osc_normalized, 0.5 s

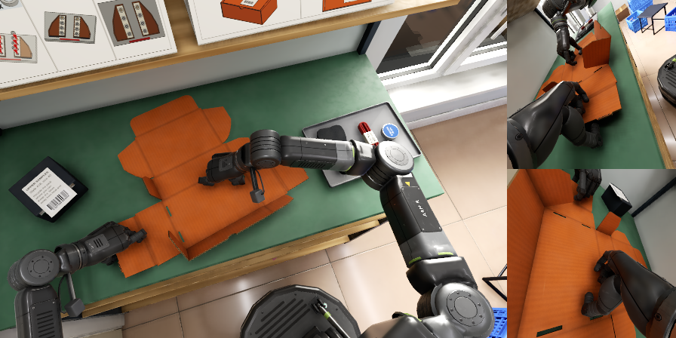R 578 -64 849, 2 -1 -100, 59 81 0, 29, tips 14 17 107, 16 78 107, 6 43 74, -10 40 66, -22 39 60. L 578 224 850, 1 -14 -99, -1 99 -14, 30, tips 16 -16 107, 16 -78 108, 6 -44 74, -10 -40 66, -21 -39 59. Base. Camera 308 65 1652, 29 -26 -92, -61 -79 3

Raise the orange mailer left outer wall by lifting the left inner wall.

[0.000, 0.000, 0.000, 0.000, 0.000, 0.000, 0.42, 0.000, 0.000, 0.000, 0.000, -0.006, 0.004, 0.000, 0.000, 0.000, 0.000, 0.000, 0.000, 0.000, 0.000, 0.000, -0.004, -0.026, -0.004, 0.000, 0.000, 0.000, 0.37, 0.006, 0.000, 0.004, 0.000, 0.000, 0.000, 0.000, 0.000, 0.000, 0.000, 0.000, 0.000, 0.000, 0.000, 0.000, 0.000, 0.000, 0.000]
